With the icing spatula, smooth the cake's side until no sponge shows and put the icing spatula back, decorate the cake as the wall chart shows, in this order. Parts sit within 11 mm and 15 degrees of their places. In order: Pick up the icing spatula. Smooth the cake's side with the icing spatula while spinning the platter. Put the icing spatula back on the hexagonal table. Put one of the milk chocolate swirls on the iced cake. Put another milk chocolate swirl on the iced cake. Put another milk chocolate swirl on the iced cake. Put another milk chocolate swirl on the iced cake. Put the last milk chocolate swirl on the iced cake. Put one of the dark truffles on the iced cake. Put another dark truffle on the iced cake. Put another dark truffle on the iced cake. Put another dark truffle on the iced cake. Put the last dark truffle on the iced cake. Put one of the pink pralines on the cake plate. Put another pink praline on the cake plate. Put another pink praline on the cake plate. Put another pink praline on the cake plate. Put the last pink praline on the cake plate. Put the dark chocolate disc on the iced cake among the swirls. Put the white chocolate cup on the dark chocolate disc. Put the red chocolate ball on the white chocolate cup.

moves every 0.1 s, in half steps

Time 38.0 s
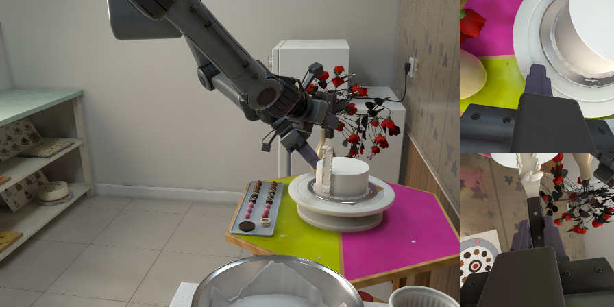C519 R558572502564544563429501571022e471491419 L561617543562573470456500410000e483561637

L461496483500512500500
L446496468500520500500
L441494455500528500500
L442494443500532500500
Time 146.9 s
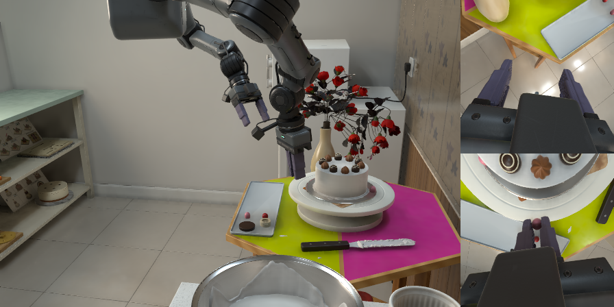C519 R541609508515599505532500405013e513504442 L519596593535578449417500444071e458530696

R530518497500512500500e511508512
R528534496500504500500e509514513
R521540500
R515540503
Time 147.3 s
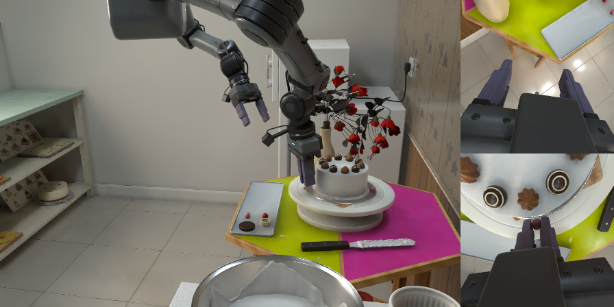C519 R547615508515599504526500403013e515507445 L519596593535578449417500444071e458530696

R511530503
R505516502
R503506501
hold
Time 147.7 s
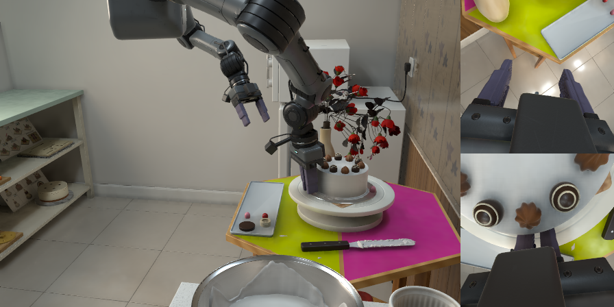C519 R548620508515599504526500404013e516509447 L519596593535578449417500444071e458530696

R500500500
hold
R500500500500500500513
R500500500
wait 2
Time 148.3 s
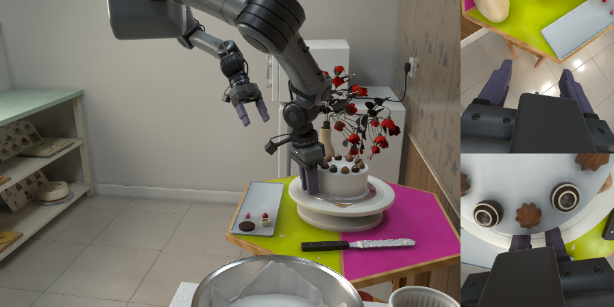C519 R548620508515599504526500404026e516509447 L519596593535578449417500444071e458530696

R499494498
R491472496
R482450496
R482452496500496500500
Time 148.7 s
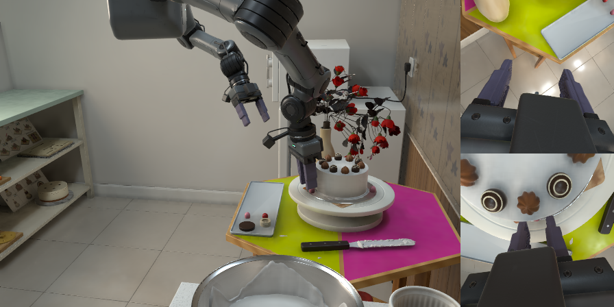C519 R546614508515599504526500404026e514506444 L519596593535578449417500444071e458530696

R481468499500490500500
R475482500500482500500
R463490500500474500500e488488486
R454500500500468500500e485492485
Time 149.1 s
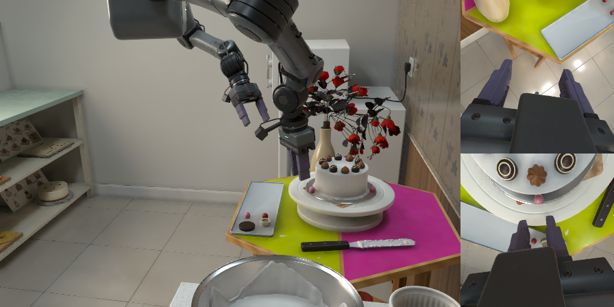C519 R540609508515599506539500408026e512503440 L519596593535578449417500444071e458530696

R452508499500464500500e482496485
R450514500500464500500
R453514501500464500500
R453516501500464500500
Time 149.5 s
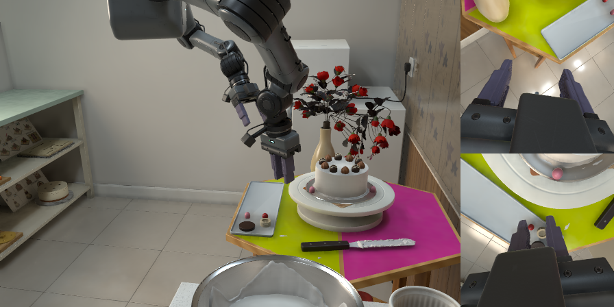C519 R530611508513599510563500422026e508503437 L519596593535578449417500444071e459530696

R453520501500464500500
R453522501500464500500
R454522500501464502500
R456524499500464500500
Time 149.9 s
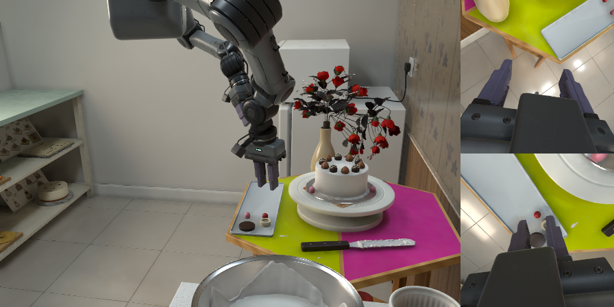C519 R519616508509599513582500443026e504505435 L519596593535578449417500444071e459530696

R456526499500464500500
R457530501500466500500
R462532501500466500500e501512506
R470530500500468500500
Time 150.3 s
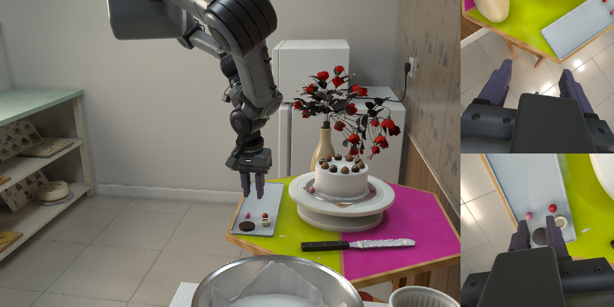C519 R510622508505599515594500467026e503508435 L519596593535578449417500444071e458530696

R479528500500474500500
R484532500500486500500
R490534499500494500500
R496520500
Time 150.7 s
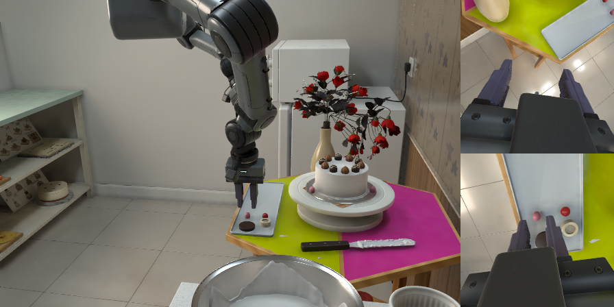C519 R506629508503599515598500479026e504512437 L519596593535579449417500444071e458530696

hold
hold
R500524500500502500497
R500546500
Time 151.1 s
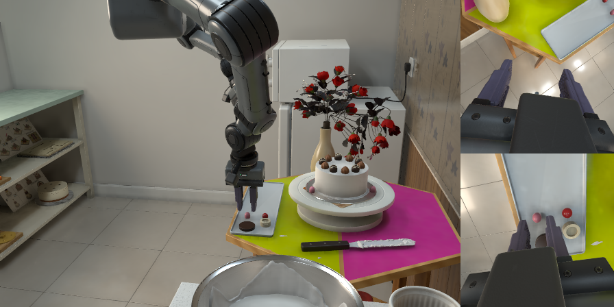C519 R506632507503599515598500479026e504513438 L519596593535578449417500444071e458530696

R500536500
R500514500
R501504497500500500497
R500502500500500500497
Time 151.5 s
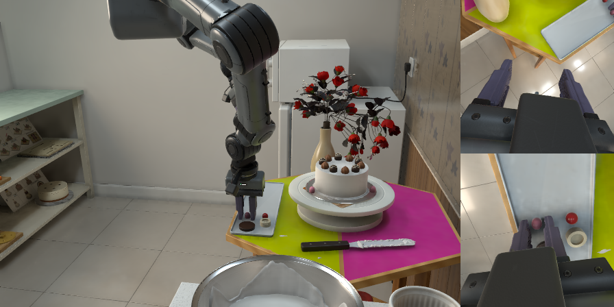C519 R506637507503599515598500479023e504516440 L519596593535578449417500444071e458530696

hold
R500500500500500500497
hold
R500500500500500500497
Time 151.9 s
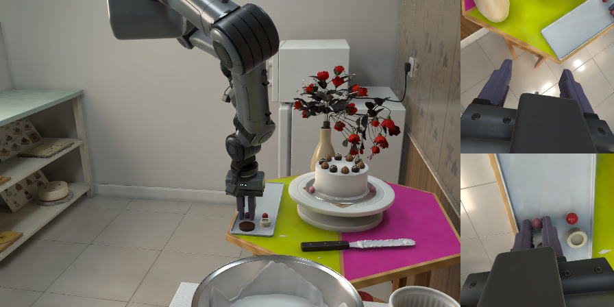C519 R506637507503599515598500479017e504516440 L519596593535578449417500444071e458530696

hold
R500496500500502500497
R500474500e502482492
R504454498500500500497
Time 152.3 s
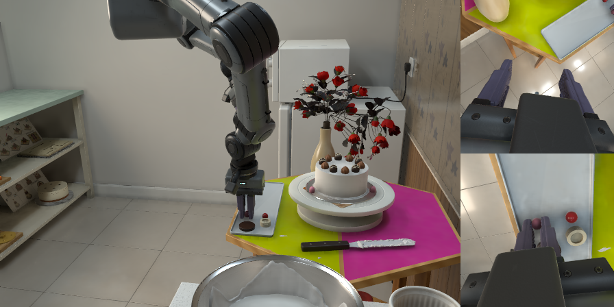C519 R506635508504599515598500478014e504515439 L519596594535579449417500444071e458530696

R518446490500498500500
R535446485500496500497
R561448474500494500500
R582454467500492500500
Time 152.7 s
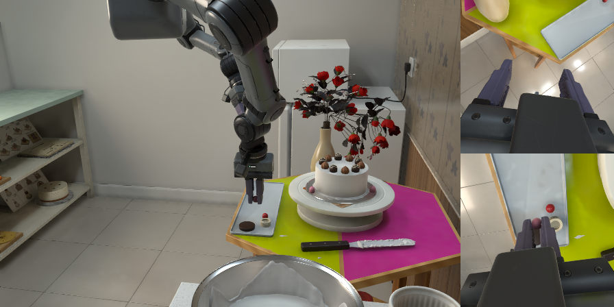C519 R514623504504599515598499481014e503506435 L519596593535578449417500444071e458530696

R593460461500492500500e511458496
R595464462500492500500
R598468462500492500500
R599470464498492501500
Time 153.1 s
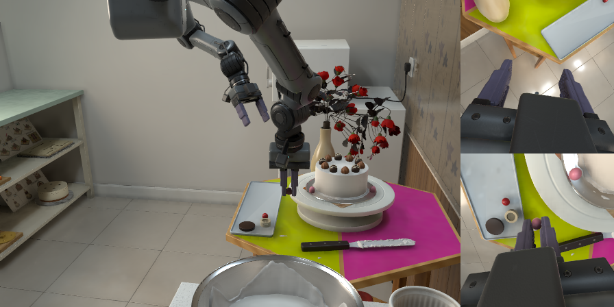C519 R535615496503599516599500487014e505498434 L519596593535578449417500444071e458530696

R601472468498492501500
R601478472500492500500
R599486480500492500500e543490533
R592494489500494500500e546492539
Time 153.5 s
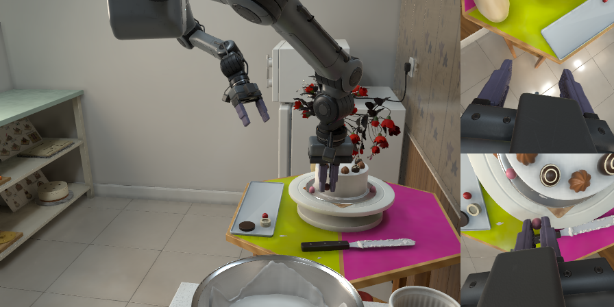C519 R557610489501599516600500493014e513496439 L519596593535578449417500444071e458530696

R570512498
R541532505
R517542511
R505540513
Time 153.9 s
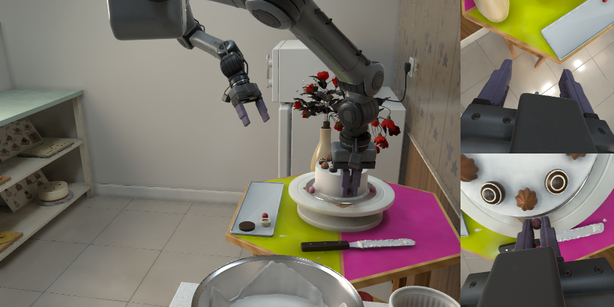C519 R568615490500599516600500494014e520499447 L519596593535579449417500444071e459530696

R501530511
R501518506
R501506502
hold
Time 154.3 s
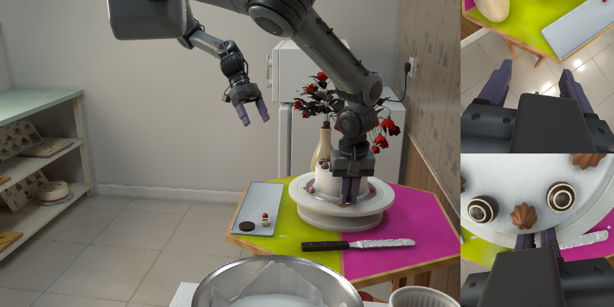C519 R568620492501599516600500494014e521502449 L519596593535578449417500444071e459530696

hold
hold
R500500500500500500532
hold
hold
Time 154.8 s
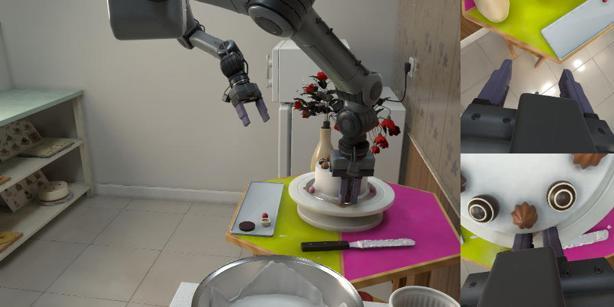C519 R568620492501599516600500494026e521502449 L519596593535578449417500444071e459530696

hold
hold
hold
R499496498
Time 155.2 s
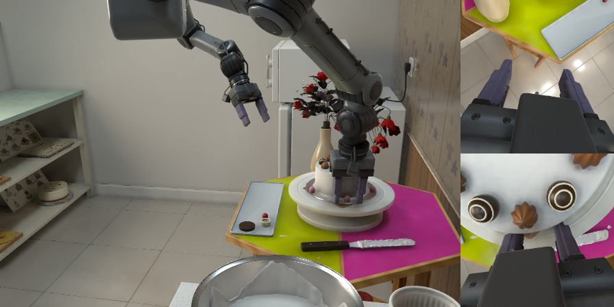C519 R568620492501599516600500494046e521502449 L519596593535578449417500444071e459530696

R499472489
R497448481
R486448483
R465466490498502501500
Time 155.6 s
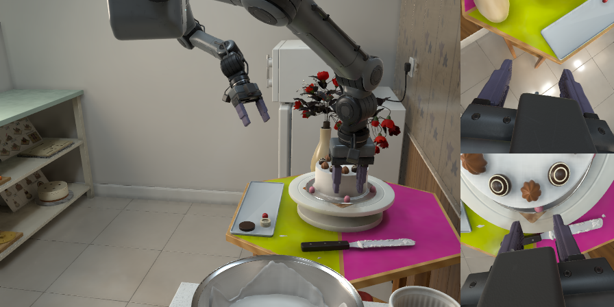C519 R566610489501599515600500494046e518497444 L519596593535578449417500444071e459530697

R436486496496506502500e468484467
R413502500494508501500e464494467
R399514503492510502500e463502470
R391522509492510502500e466510475
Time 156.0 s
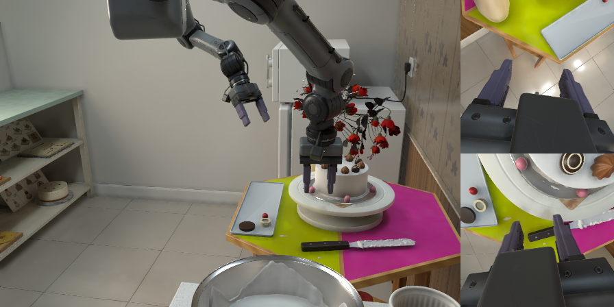C519 R546611489501599510599500487046e510495437 L519596593535578449417500444071e458530696

R393524513494510501500e468514479
R393528513492512502500e477518487
R396532514492512502500e485520494
R398536517494510501500
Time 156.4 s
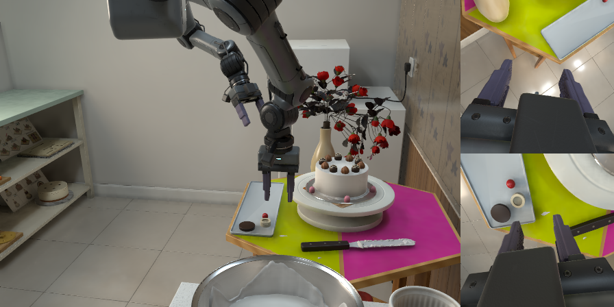C519 R523618492501600504598500479046e505499434 L519596593535578449417500444071e458530696

R403542514492510502500
R412548514492510502500
R440550512
R468546504e488538507
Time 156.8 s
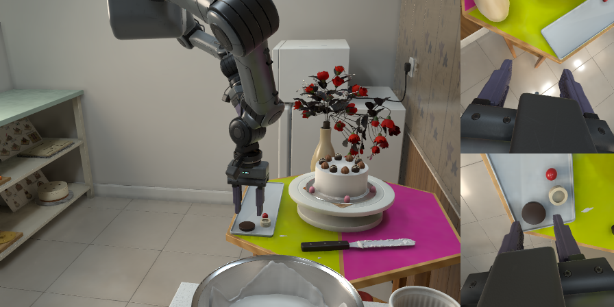C519 R506628494500600500596500474046e504508436 L519596594535579449417500444071e458530696

R488526500500500500500e488524502
hold
R503500501
hold
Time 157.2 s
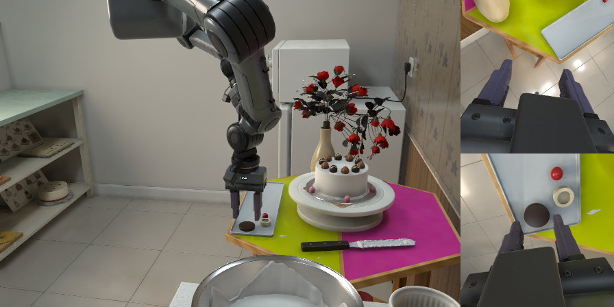C519 R505630494500600500596500473046e502511436 L519596593535578449417500444071e458530696

R498504501
R501520502
R501536502
R501532502
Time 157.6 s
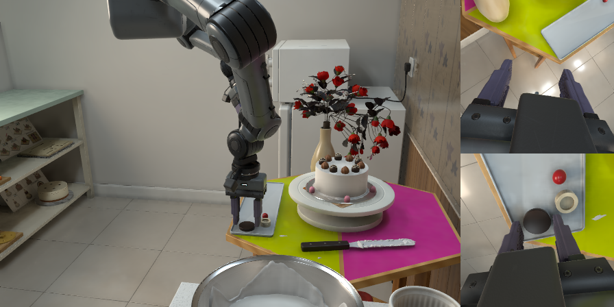C519 R505636495500600500596500473046e503513438 L519596593535579449417500444071e458530696

R500518500
hold
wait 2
R500502500500500500495
hold
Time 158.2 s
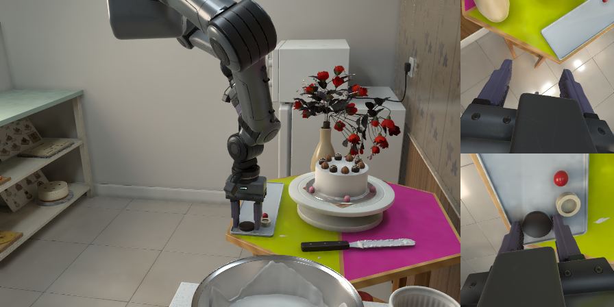C519 R505637495500600500596500473046e503515438 L519596593535578449417500444071e458530696

R500502500
hold
hold
R500500500500498500495
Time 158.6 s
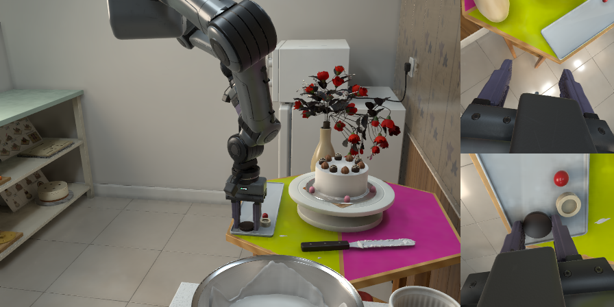C519 R505637495500600500596500473041e503515439 L519596593535578449417500444071e458530696

hold
R500496500500500500495
R500476500
R503452501
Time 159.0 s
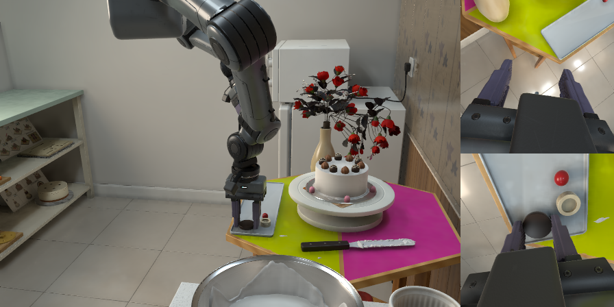C519 R505635495500600500597500474040e503514438 L519596594535578449417500444071e458530696

R515436503500498500500
R533430510500496500500e512464493
R552428515500494500500e526464506
R565426519498492501500
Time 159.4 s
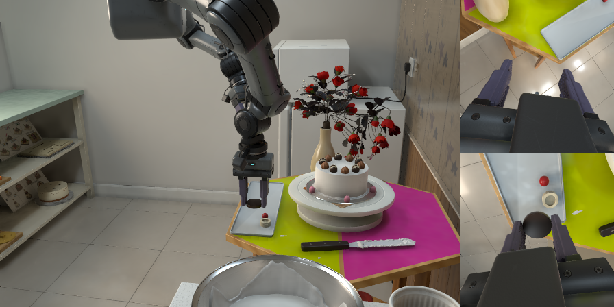C519 R512620497501600501597500477040e504506435 L519596593535578449417500444071e458530696

R573428521498490501500
R576432522500490500500
R579436523500490500500
R583440523500490500500
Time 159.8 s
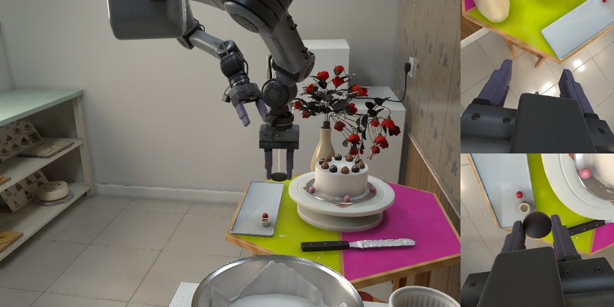C519 R529605501500600500599500484040e512499439 L519596593535578449417500444071e458530696

R587446525498492501500e546468534
R590452526498492501500e547472540
R593460529500490500500e543478540
R595472528500490500500e544482547
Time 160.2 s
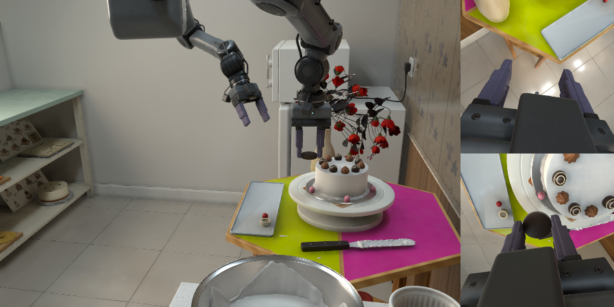C519 R549594507500600500600500491040e521493447 L519596593535578449417500444071e458530696

R593484529499492498500e541492550
R587500525e537498551
R563520520500498500500
R539534513
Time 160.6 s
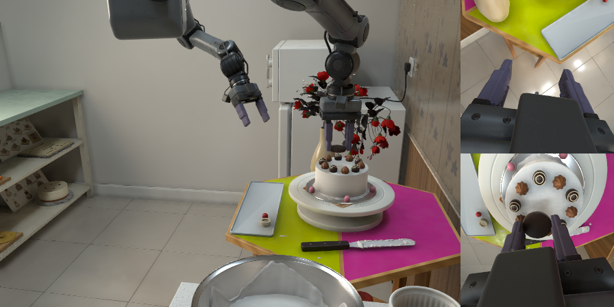C519 R567594513500600500600500495040e530493459 L519596593535578449417500444071e458530696

R516546505
R504548500
R500536500
R500520500
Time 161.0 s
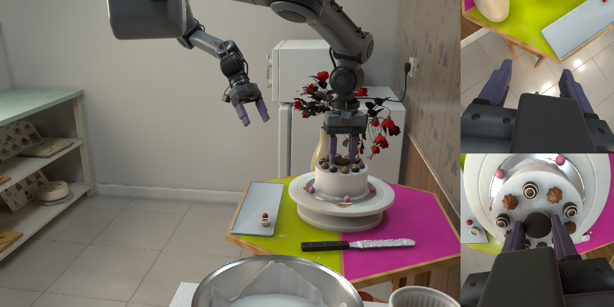C519 R569603514500600500600500495040e531498462 L519596593535579449417500444071e458530696

hold
R500502500
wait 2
R500500500500500500510
R500500500500500500505
hold
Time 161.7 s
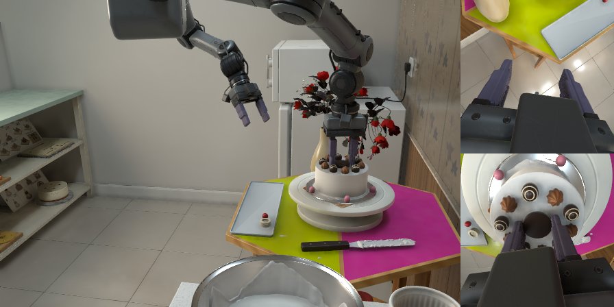C519 R569604514500600500600500495040e531498463 L519596593535578449417500444071e458530696

hold
hold
hold
R500494500
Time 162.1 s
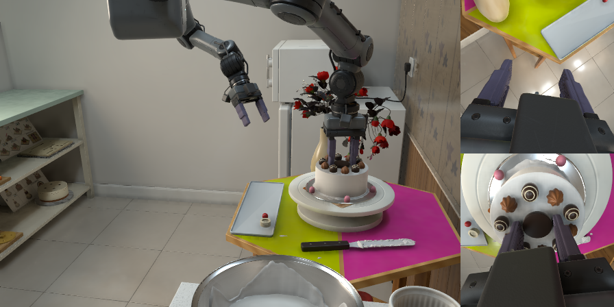C519 R569604514500600500600500495045e531498463 L519596593535578449417500444071e458530696

R500470500
R499444498
R488444495
R471460489500502500500
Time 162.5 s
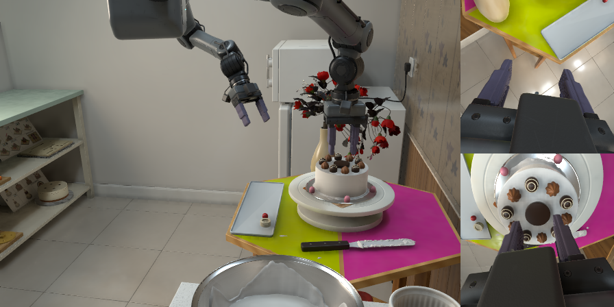C519 R568595513500600500600500495045e530494459 L519596593535578449417500444071e458530696

R447478481500504500500e475484459
R427492474500506500500e467492452
R416508471501506502500e461500449
R410522469501506502500
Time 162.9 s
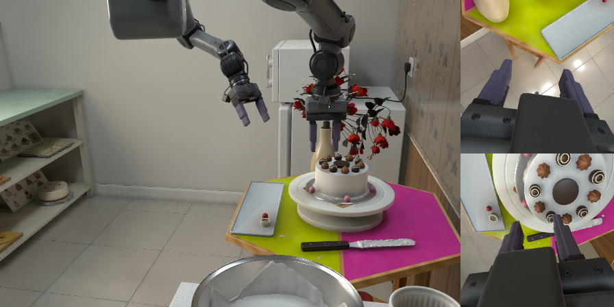C519 R553592508500600500600500491045e523492449 L519596593535578449417500444071e458530696

R414536472500508500500
R419546476500508500500
R422558479500508500500
R429566482500506500500
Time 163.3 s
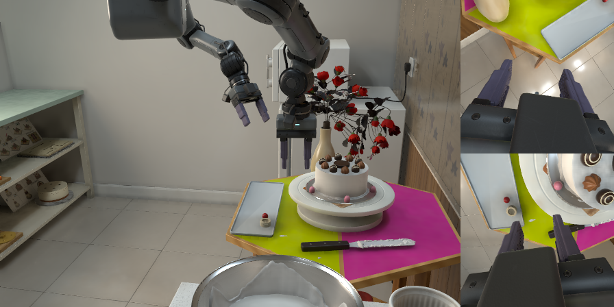C519 R535602502501600500599499485045e514498441 L519596593535578449417500444071e458530696

R435570485501506502500
R439574485501508502500e481532494
R448576488500508500500
R458574491
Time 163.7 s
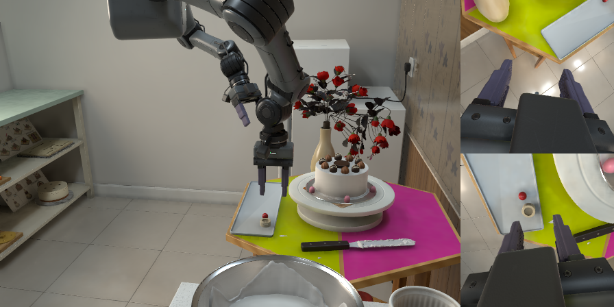C519 R522619499500600500598500480045e510505439 L519596593535578449417500444071e458530696

R472564495500502500500
R486548496
R497524499
R500506500
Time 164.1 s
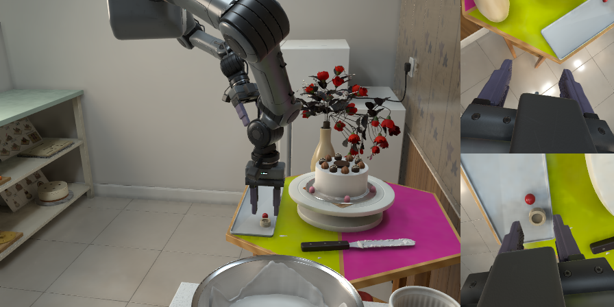C519 R518630498500600500598500479045e508511441 L519596593535579449417500444071e458530696

hold
hold
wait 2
R500524500500500500495
R500544500
